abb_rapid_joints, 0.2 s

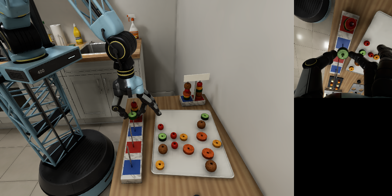R joints 19 38 14 112 -16 32 -26, 661 -79 139, -1 0 -100, 84 54 -1, 34, tips 0 -30 176, 30 106 170, 0 27 178, -30 107 170. Torso joints 580. Camera 922 -511 546, -33 76 -56, 93 35 -7
MoveAbsJ [18.7,38.2,14.0,112.1,-16.4,32.0,-25.9], vmax, fine, tool0;
g_MoveTo 34.0;
Set_thumb [0.0,-30.2,175.5];
Set_index [30.3,106.4,169.9];
Set_middle [0.0,27.1,178.1];
Set_ring [-30.3,106.6,170.0];
Set_torso [580.2];

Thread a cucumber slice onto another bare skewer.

MoveAbsJ [17.0,42.8,11.9,111.9,-17.9,27.3,-24.6], vmax, fine, tool0;
g_MoveTo 18.4;
Set_thumb [0.0,-26.8,174.6];
Set_index [30.3,105.4,170.9];
Set_middle [0.0,20.1,176.1];
Set_ring [-30.3,104.6,171.0];
